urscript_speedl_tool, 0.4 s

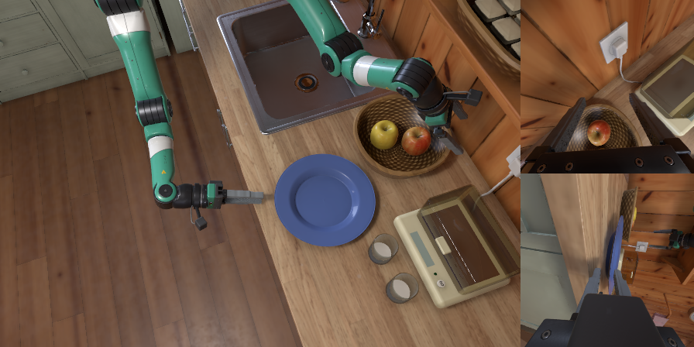R -65 1002 428, 97 23 4, 23 -97 1, 24. L 418 822 504, 64 77 -5, -26 15 -95, 80. Base. Camera 1940, -5 89 45, 100 6 0

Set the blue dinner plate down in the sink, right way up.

speedl(in_tool([-0.015, 0.017, 0.038, 0.00, 0.00, 0.00]), a=5) # right
rq_move(179) # right
speedl(in_tool([0.000, 0.000, 0.000, 0.00, 0.00, 0.00]), a=5) # left
rq_move(0) # left
set_base([0.000, 0.000, 0.000])
